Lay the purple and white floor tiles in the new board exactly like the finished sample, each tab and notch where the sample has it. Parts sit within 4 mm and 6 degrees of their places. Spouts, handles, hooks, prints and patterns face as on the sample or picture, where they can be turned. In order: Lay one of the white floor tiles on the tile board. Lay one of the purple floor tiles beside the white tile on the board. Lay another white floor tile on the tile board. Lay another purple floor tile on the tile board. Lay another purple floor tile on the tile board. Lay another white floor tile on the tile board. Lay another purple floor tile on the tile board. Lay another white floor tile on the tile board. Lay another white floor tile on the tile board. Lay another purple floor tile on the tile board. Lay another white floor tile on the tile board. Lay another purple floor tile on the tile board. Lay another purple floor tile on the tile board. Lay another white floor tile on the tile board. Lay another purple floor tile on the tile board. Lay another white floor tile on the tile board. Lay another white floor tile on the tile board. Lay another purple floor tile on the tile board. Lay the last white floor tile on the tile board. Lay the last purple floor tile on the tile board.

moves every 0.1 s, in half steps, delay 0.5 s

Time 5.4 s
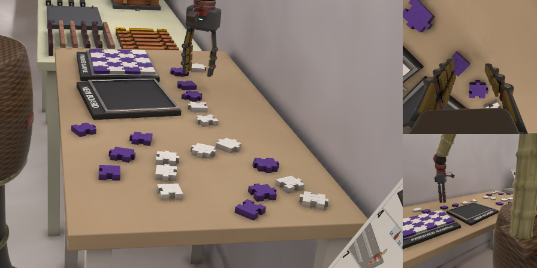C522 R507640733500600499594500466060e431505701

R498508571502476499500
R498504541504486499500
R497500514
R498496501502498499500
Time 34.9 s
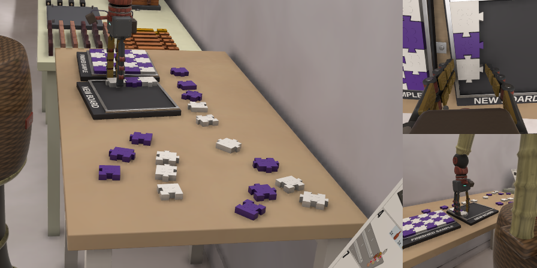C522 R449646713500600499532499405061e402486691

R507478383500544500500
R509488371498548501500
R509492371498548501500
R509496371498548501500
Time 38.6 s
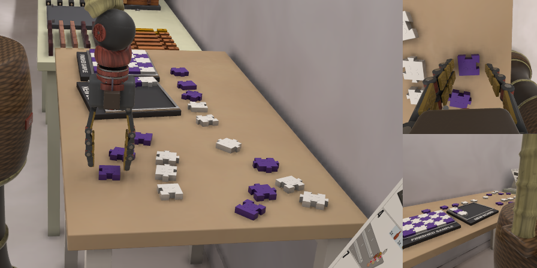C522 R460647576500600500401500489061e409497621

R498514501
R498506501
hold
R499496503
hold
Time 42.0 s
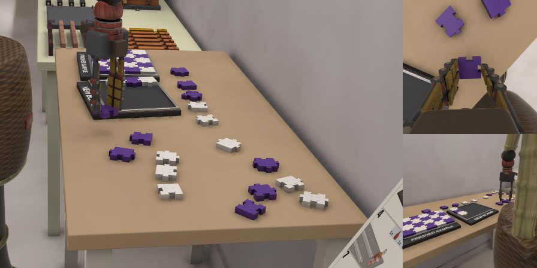C522 R450637639500600498441498419044e396479658

R478502629504450501500
R478508627505450502500
R477512625503450501500
R478514616503454501500
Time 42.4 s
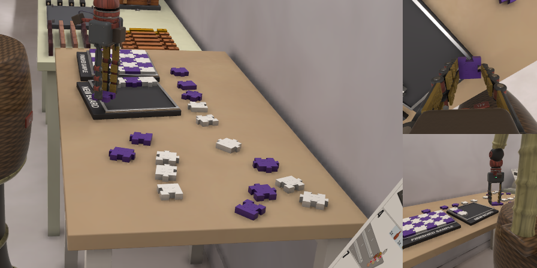C522 R445637665500600499472499404044e392477669

R481514600503460501500
R487510571504472501500
R491506541504484501500
R497500516
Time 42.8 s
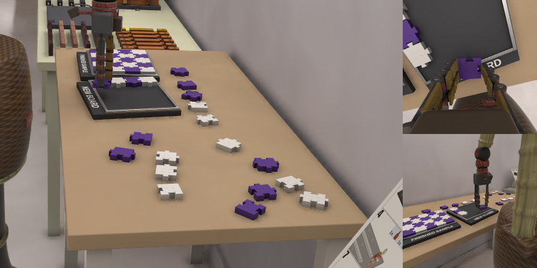C522 R442638687500600499502499400044e391478677

R499498504502498499500
R500498500
hold
hold
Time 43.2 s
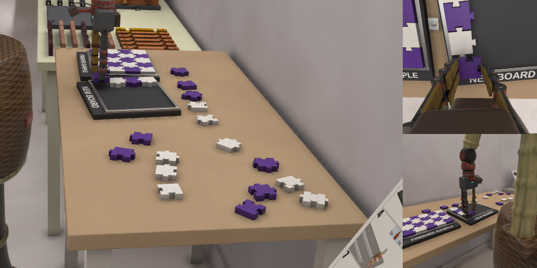C522 R438641708500600498529498404044e393480687

hold
hold
R499496496
R498496494
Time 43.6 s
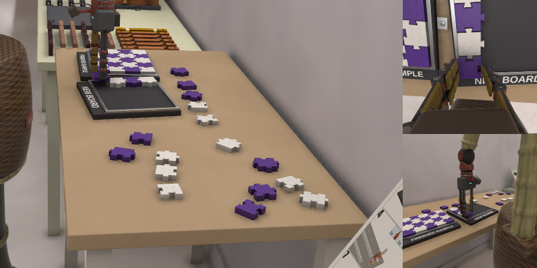C522 R438642710500600500532500405044e393480688

hold
hold
hold
R499498498
R499500498
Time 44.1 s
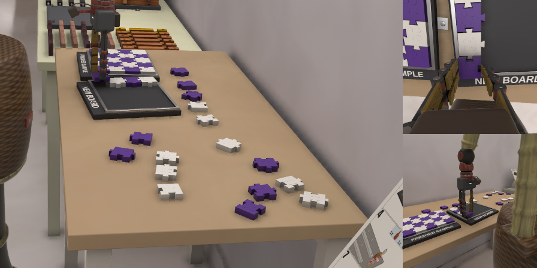C522 R438642710500600500532500405044e393480688

R499502498
R497504499
R497506499
R497506497
R497506497
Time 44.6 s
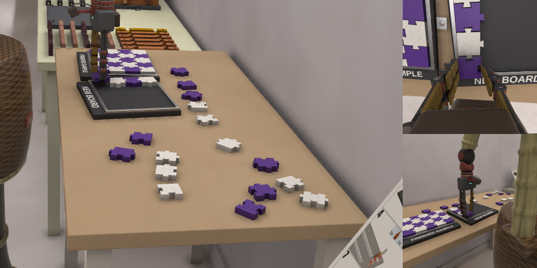C522 R438642710500600500532500405044e393480688

R497506499
R497506499
R499506498
R499504498
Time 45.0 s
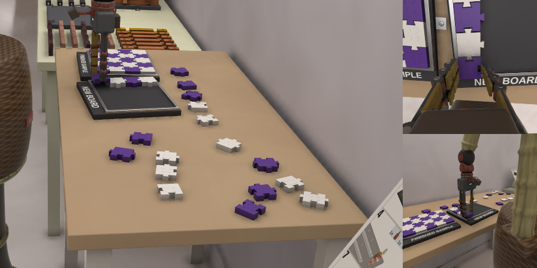C522 R438643710500600500532500405044e395481689

hold
hold
R497496497
hold
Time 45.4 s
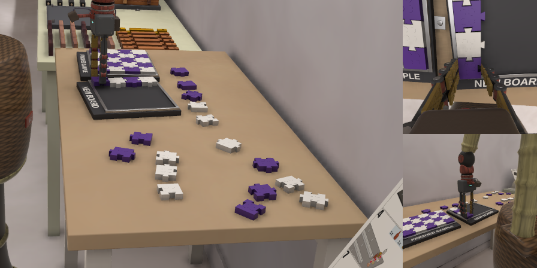C522 R438645710500600500532500405044e396482689

hold
hold
R497498499500500500512
hold
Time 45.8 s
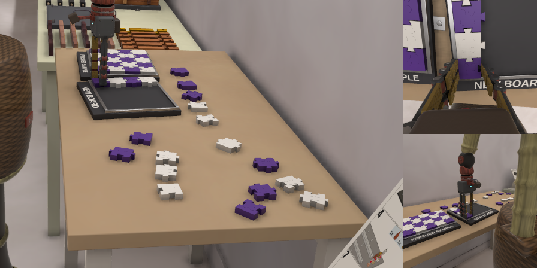C522 R438646710500600500532500405044e396483690

hold
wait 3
R499482498
R499456498
R499432498
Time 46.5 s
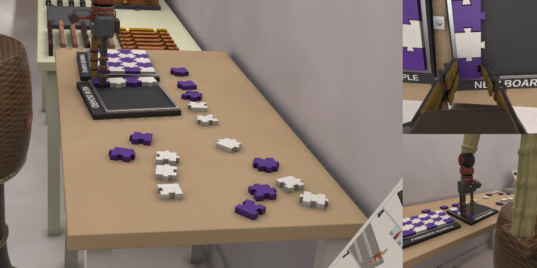C522 R438646710500600500532500405047e396483690

R497418499
R497420499
R499428498
R499450498
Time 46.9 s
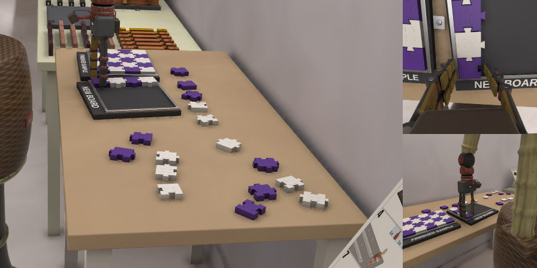C522 R438645710500600500532500405057e396482689

R499472498
R497490499
hold
hold
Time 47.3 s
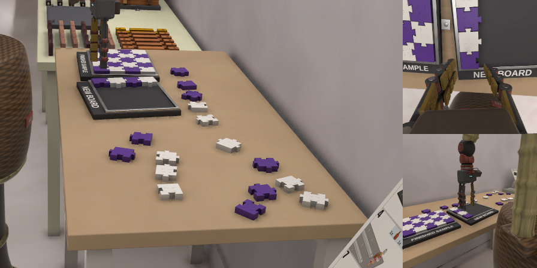C522 R438629710501600500532500405057e382474683

hold
hold
B500499501
B501493506
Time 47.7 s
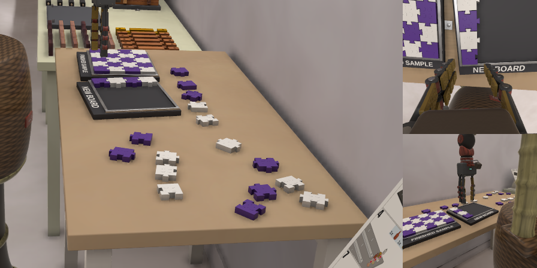C522 R438624710500600500532500405057e380472682

B503481517
B506467530
B509454542
B511444550
B513438556
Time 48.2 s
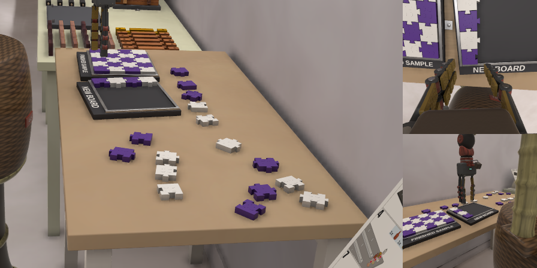C522 R438624710500600500532500405057e380472681

B513435559
B514435559
B512438556
B511445550
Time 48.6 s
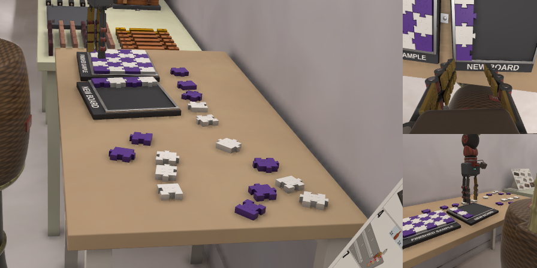C522 R436624703500600500540500408057e380472672

B508456540
B506468528
B503483515
hold
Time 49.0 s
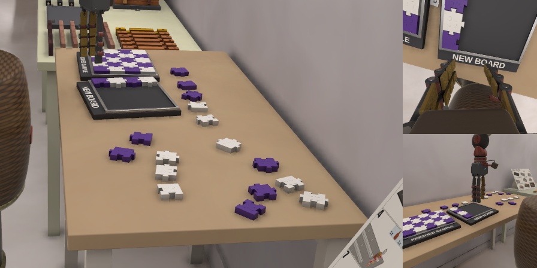C522 R434624691500600500554500416057e385472653

hold
hold
hold
hold
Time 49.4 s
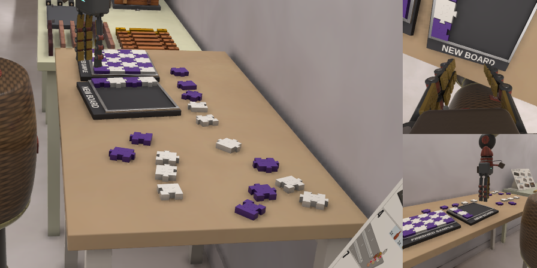C522 R434624683500600500563500422057e390472638

hold
hold
hold
R504498490500502500500
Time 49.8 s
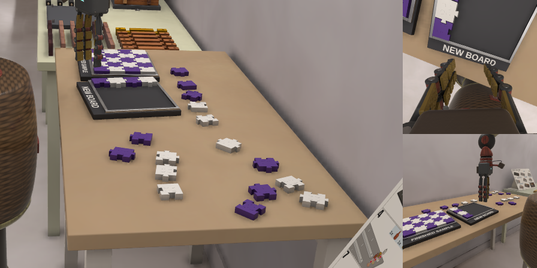C522 R434624685500600500563500422057e390472638

R514500474500506500500
R537502444500516500500
R559506417500524500500
R573508395500528500500
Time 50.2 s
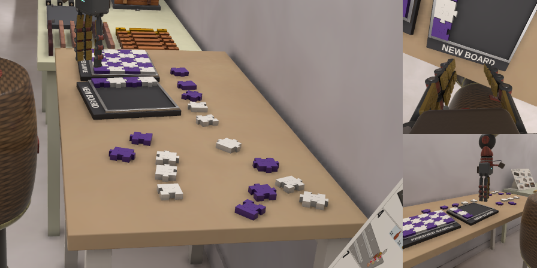C522 R434624684500600500563500422057e390472637

R580512387500530500500
R582512383498532498500
R582512383498534498500
R582510383498534498500
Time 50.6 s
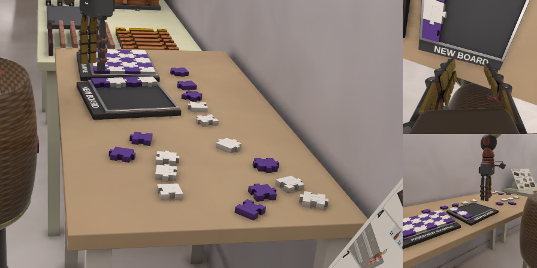C522 R441625675500600500556500417057e392473635

R584510383498532498500
R584510383496532498500
R584510383496534498500
R584512383496534498500
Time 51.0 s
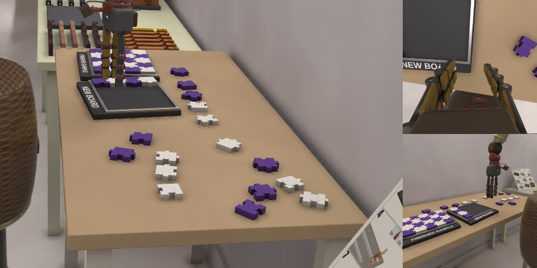C522 R457628653499600501536501407057e401474629

R584512383496532498500
R584512383498532498500
R584510383498532498500
R584510383498534498500
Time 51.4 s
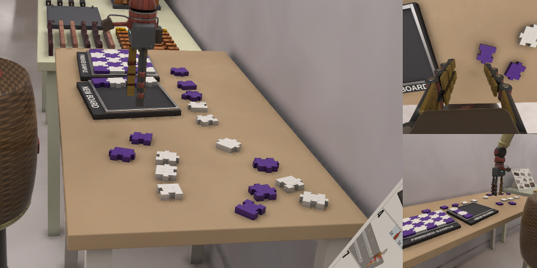C522 R472630633499600501518501402057e409477623

R584510385496534500500
R584510385496532500500
R584510385496532498500
R584514385498532498500
